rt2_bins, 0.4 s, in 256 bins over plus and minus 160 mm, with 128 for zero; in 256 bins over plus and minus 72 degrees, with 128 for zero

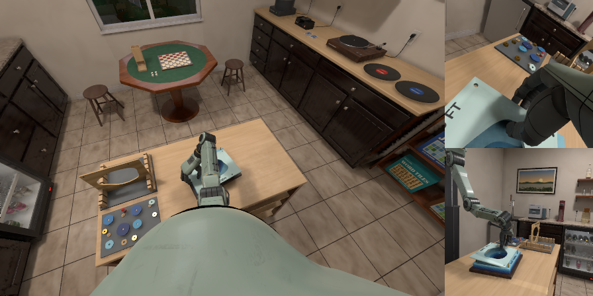R 550 89 74, -14 -2 -99, -36 93 3, 32, tips 19 29 148, 31 80 150, 8 81 149, -13 51 68. Base. Camera 103 -11 954, 59 -9 -80, -15 -99 0

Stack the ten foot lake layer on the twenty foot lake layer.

0 128 129 132 126 127 128 215 128 128 128 128 128 128 128 128 128 128 128 128 128 128 128
